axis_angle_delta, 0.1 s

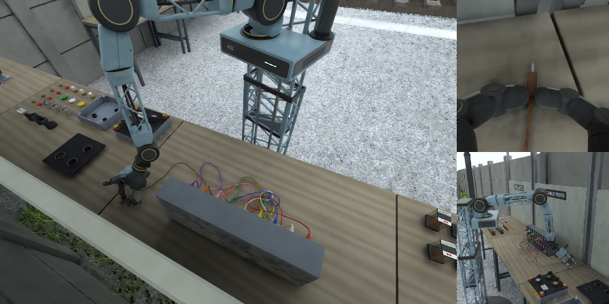R 834 -79 29, 67 -7 -74, 0 -100 10, 6, tips 0 -17 158, 30 114 166, 0 12 161, -30 120 161. Camera 781 546 855, -43 -46 -78, -70 71 -3

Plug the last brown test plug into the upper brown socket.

position: -0.6 0.1 2.2; rotation: 0.96 0.27 0.00 0.2; gripper: 0.0; thumb: 0.0 0.7 -0.4; index: 0.0 0.0 -0.1; middle: 0.0 -1.1 -0.6; ring: 0.0 -0.6 0.4
